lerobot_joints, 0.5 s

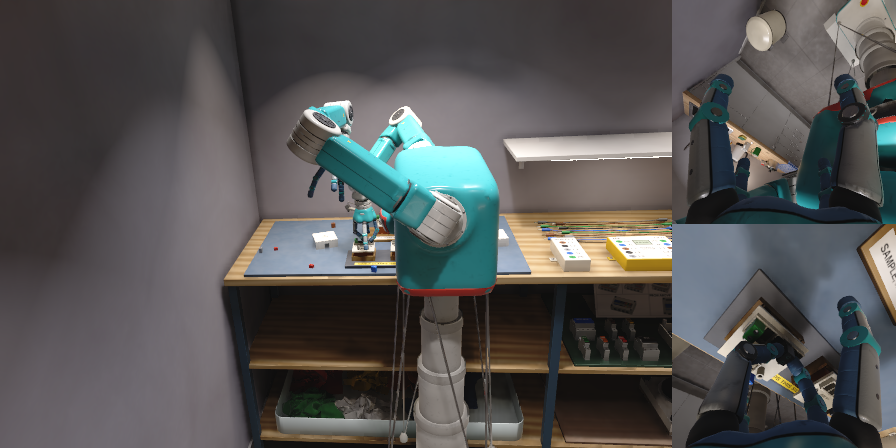R joints 57 101 -92 136 -104 57 50, 240 -416 85, -6 1 -100, -100 -1 6, 9, tips 0 -10 121, 75 0 122, 0 13 123, -76 0 122. L joints 125 27 -74 100 -50 115 9, 271 60 426, 1 50 -87, -1 -87 -50, 126, tips 0 73 123, 73 0 123, 0 -73 123, -73 0 123. Torso joints 536. Base. Camera 98 1368 864, 13 -92 -37, -99 -11 -7
{"right_j1.pos": 57.4, "right_j2.pos": 101.3, "right_j3.pos": -92.2, "right_j4.pos": 136.2, "right_j5.pos": -104.2, "right_j6.pos": 56.9, "right_j7.pos": 49.6, "right_grip.pos": 7, "right_thumb_x.pos": 0.0, "right_thumb_y.pos": -9.5, "right_thumb_z.pos": 121.2, "right_index_x.pos": 75.5, "right_index_y.pos": 0.0, "right_index_z.pos": 122.0, "right_middle_x.pos": 0.0, "right_middle_y.pos": 13.2, "right_middle_z.pos": 122.7, "right_ring_x.pos": -75.6, "right_ring_y.pos": 0.0, "right_ring_z.pos": 122.2, "left_j1.pos": 124.9, "left_j2.pos": 27.0, "left_j3.pos": -74.2, "left_j4.pos": 99.6, "left_j5.pos": -50.1, "left_j6.pos": 115.1, "left_j7.pos": 9.3, "left_grip.pos": 100, "left_thumb_x.pos": 0.0, "left_thumb_y.pos": 72.7, "left_thumb_z.pos": 123.1, "left_index_x.pos": 72.8, "left_index_y.pos": 0.0, "left_index_z.pos": 123.1, "left_middle_x.pos": 0.0, "left_middle_y.pos": -72.8, "left_middle_z.pos": 123.1, "left_ring_x.pos": -72.8, "left_ring_y.pos": 0.0, "left_ring_z.pos": 123.1, "t1.pos": 535.6, "forward.pos": 0.0, "left.pos": 0.0, "turn_left.pos": 0.0}

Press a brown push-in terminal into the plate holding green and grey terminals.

{"right_j1.pos": 58.4, "right_j2.pos": 103.3, "right_j3.pos": -91.3, "right_j4.pos": 136.1, "right_j5.pos": -101.2, "right_j6.pos": 57.8, "right_j7.pos": 46.6, "right_grip.pos": 10, "right_thumb_x.pos": 0.0, "right_thumb_y.pos": -12.7, "right_thumb_z.pos": 121.2, "right_index_x.pos": 76.9, "right_index_y.pos": 0.0, "right_index_z.pos": 121.5, "right_middle_x.pos": 0.0, "right_middle_y.pos": 15.2, "right_middle_z.pos": 122.7, "right_ring_x.pos": -76.2, "right_ring_y.pos": 0.0, "right_ring_z.pos": 121.5, "left_j1.pos": 124.9, "left_j2.pos": 27.0, "left_j3.pos": -74.2, "left_j4.pos": 99.7, "left_j5.pos": -50.1, "left_j6.pos": 115.1, "left_j7.pos": 9.4, "left_grip.pos": 100, "left_thumb_x.pos": 0.0, "left_thumb_y.pos": 72.7, "left_thumb_z.pos": 123.1, "left_index_x.pos": 72.8, "left_index_y.pos": 0.0, "left_index_z.pos": 123.1, "left_middle_x.pos": 0.0, "left_middle_y.pos": -72.8, "left_middle_z.pos": 123.1, "left_ring_x.pos": -72.8, "left_ring_y.pos": 0.0, "left_ring_z.pos": 123.1, "t1.pos": 535.6, "forward.pos": 0.1, "left.pos": 0.0, "turn_left.pos": 0.0}
